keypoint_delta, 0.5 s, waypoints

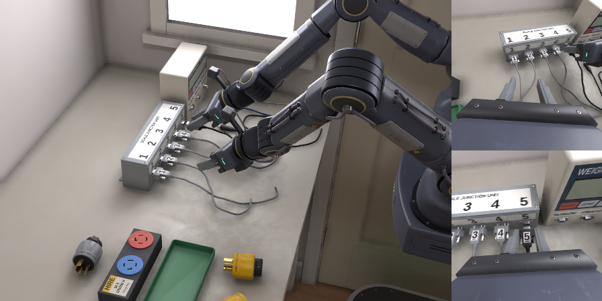R -56 1006 1459, -71 67 20, 27 0 96, 31. L -11 946 1216, -61 65 45, 60 0 80, 44. Camera 1058, 2 60 80, 100 -3 0

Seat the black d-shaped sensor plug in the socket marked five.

R488500504504500513496500486 L500500500
